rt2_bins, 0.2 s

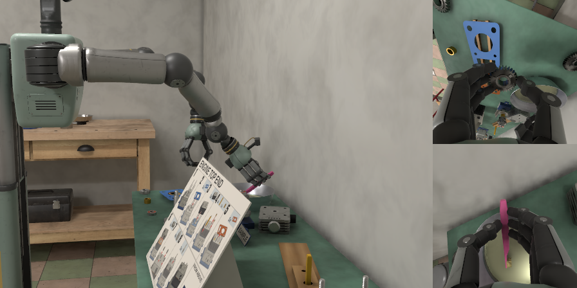R 748 11 107, 71 -2 -71, -27 -93 -25, 7, tips 0 -13 143, 23 12 146, 0 12 146, -23 11 146. L 536 180 132, -7 -25 -96, 97 22 -13, 44, tips 0 28 145, 23 -24 146, 0 -33 147, -23 -25 145. Base. Camera 281 -1614 512, 18 97 -17, 98 -18 1

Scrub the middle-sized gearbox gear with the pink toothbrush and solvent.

0 128 128 128 128 128 128 255 128 128 128 128 128 128 128 128 128 128 128 128 128 128 128 128 128 128 197 128 128 128 128 128 128 128 128 128 128 128 128 128 128 128
